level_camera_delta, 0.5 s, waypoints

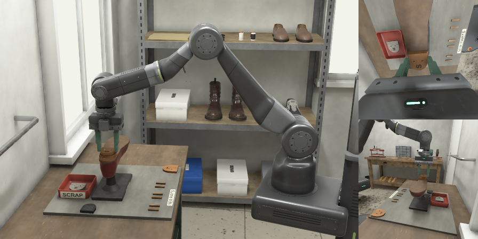R -246 626 1537, 0 100 0, 100 0 -9, 48. Camera 817, 0 32 95, 100 0 0

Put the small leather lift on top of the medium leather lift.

R500503500500500500515
